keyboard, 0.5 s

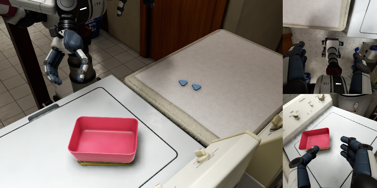R -223 483 604, 5 63 -78, -99 13 4, 58, tips 0 -39 145, 23 37 146, 0 37 146, -23 38 146. L -24 418 976, 0 100 0, -75 0 -66, 126, tips 0 76 145, 23 -74 147, 0 -74 147, -23 -74 147. Camera 1738, 0 67 74, 100 -1 0

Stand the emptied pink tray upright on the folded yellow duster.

esc
